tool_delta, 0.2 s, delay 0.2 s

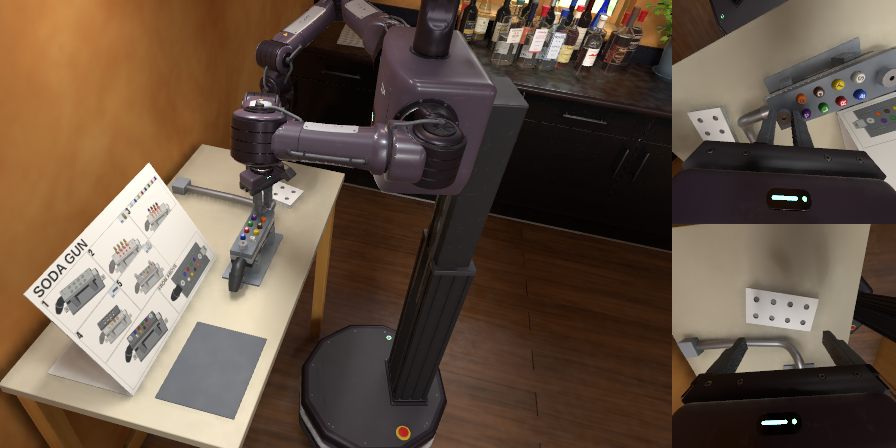R -107 795 1207, 0 100 0, 97 0 -23, 110. L -120 831 1005, 0 100 0, -66 1 -75, 21. Base. Camera 1812, 6 66 75, 100 -9 0

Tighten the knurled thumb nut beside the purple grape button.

R500500500500500500500 L500500500499500603479 B500500500
